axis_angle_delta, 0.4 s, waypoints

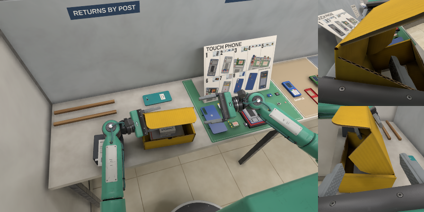R 523 -51 979, 19 95 -24, 94 -11 32, 97. L 552 139 957, 8 -100 -2, -82 -6 -57, 65. Base. Camera 133 290 1642, 56 -19 -81, -28 -96 4

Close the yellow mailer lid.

right position: 2.8 2.8 4.5; rotation: -0.64 0.76 0.10 27.1; gripper: 9.7
left position: 0.0 0.0 -0.1; rotation: -0.87 -0.35 0.35 0.1; gripper: 6.3
base: 0.0 0.0 0.0
